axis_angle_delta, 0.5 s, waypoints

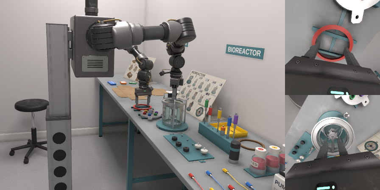R 520 -13 176, 0 0 -100, 50 86 0, 30. L 450 351 32, -1 0 -100, -99 -10 1, 76. Base. Camera -116 -1385 552, 30 92 -24, 95 -30 5

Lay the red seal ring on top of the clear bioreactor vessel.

right position: -0.9 -3.9 6.3; rotation: 0.04 0.03 1.00 2.3; gripper: 3.3
left position: 0.0 0.0 -0.8; rotation: -0.22 -0.97 -0.08 0.5; gripper: 9.2
base: 0.0 0.0 0.0
